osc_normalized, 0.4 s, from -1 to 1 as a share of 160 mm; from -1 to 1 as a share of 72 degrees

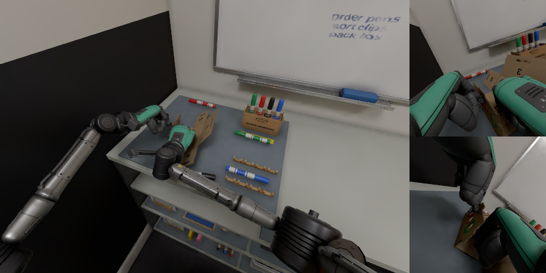R 610 62 19, 50 -10 -86, 84 -19 52, 0, tips 21 44 80, 17 51 125, 6 44 74, -10 40 66, -22 39 60. L 633 104 70, 19 -53 -83, -84 35 -41, 0, tips 21 -44 80, 17 -47 124, 7 -43 74, -10 -40 66, -23 -39 60. Base. Head -2 36. Camera 143 -3 490, 72 -3 -69, -3 -100 0

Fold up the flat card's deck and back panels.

[0.004, -0.005, 0.037, -0.001, 0.004, -0.002, 1.00, 0.000, 0.000, 0.000, 0.000, 0.000, 0.000, 0.000, 0.000, 0.000, 0.000, 0.000, 0.000, 0.000, 0.000, 0.000, -0.032, 0.274, -0.036, -0.027, 0.007, 0.056, 1.00, 0.000, 0.000, 0.000, 0.001, -0.008, -0.002, 0.000, 0.000, 0.000, 0.000, 0.000, 0.000, 0.000, 0.000, 0.000, 0.000, 0.000, 0.000, 0.000, 0.000]
